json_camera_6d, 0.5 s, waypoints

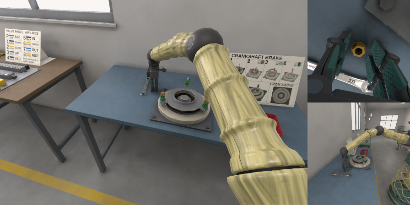R 3 -106 1072, 1 78 62, 4 62 -78, 38. Base. Camera 609, 0 -78 -62
{"arm": {"position": [0.003, -0.106, 1.072], "rotation": [0.999, -0.032, 0.025, 0.040, 0.620, -0.783], "gripper": 0.038}, "base": [0.000, 0.000, 0.000]}

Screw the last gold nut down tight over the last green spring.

{"arm": {"position": [0.003, -0.104, 1.072], "rotation": [0.999, -0.030, 0.023, 0.037, 0.621, -0.783], "gripper": 0.000}, "base": [0.000, 0.000, 0.000]}
